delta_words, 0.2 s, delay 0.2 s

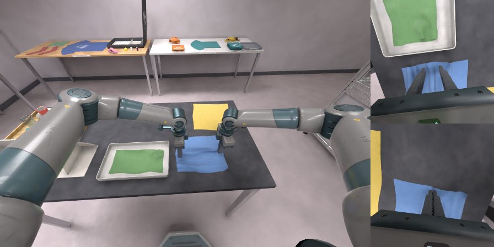R 200 671 437, 0 100 0, 8 0 -100, 2. L -31 660 424, 0 100 0, -8 0 100, 44. Base. Camera 684, 0 71 70, 100 0 0

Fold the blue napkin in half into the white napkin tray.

R down 1 near 1 tipaway 0 open 3 L down 9 away 6 B500500500
